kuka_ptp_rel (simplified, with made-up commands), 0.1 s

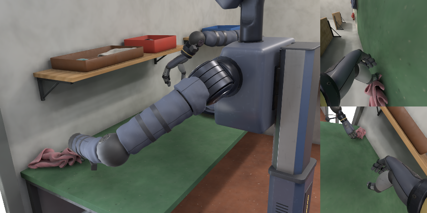R joints 100 57 -89 125 78 -64 38, 471 -139 293, 0 -1 -100, 82 57 0, 41, tips 15 19 124, 22 75 125, 4 75 125, -13 76 122, -28 77 109. L joints 44 48 -59 71 113 -35 -122, 652 270 31, 71 -4 -71, 5 100 0, 25, tips 15 -27 124, 21 -66 125, 4 -67 125, -12 -68 122, -28 -69 109. Torso joints 729. Base. Camera -365 957 647, 62 -72 -32, -77 -63 -5

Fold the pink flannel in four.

R: GRIP(41.6)
L: PTP_REL {A1 0.07, A2 -0.99, A3 0.35, A4 -1.58, A5 0.21, A6 -0.46, A7 -0.98}
L: GRIP(25.1)
